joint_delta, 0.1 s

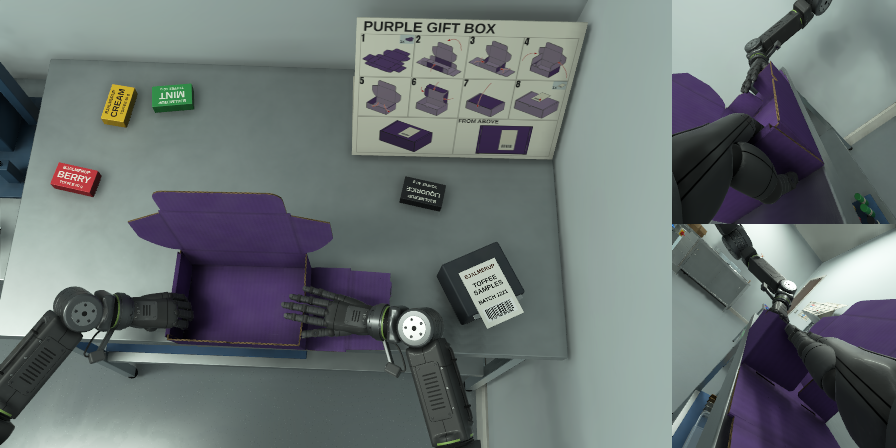R joints 55 39 -46 69 120 -68 -71, 590 -149 890, 9 49 -86, 15 85 50, 26, tips 47 87 63, 22 121 81, 4 129 85, -15 119 86, -34 103 72. L joints 73 41 -76 75 122 -58 -65, 580 121 872, 6 -26 -96, -12 96 -26, 4, tips 12 -31 102, 17 -47 104, 3 -49 105, -10 -52 102, -23 -58 91. Torso joints 638. Base. Camera 325 -182 2160, 34 1 -94, 5 -100 1

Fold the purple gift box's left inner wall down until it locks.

R504496498492499497499500t499500499i500500499m500500500r500502497l500499501 L488490497479505498492496t503484494i500507498m501505498r500503499l500503500 T499 B500500500
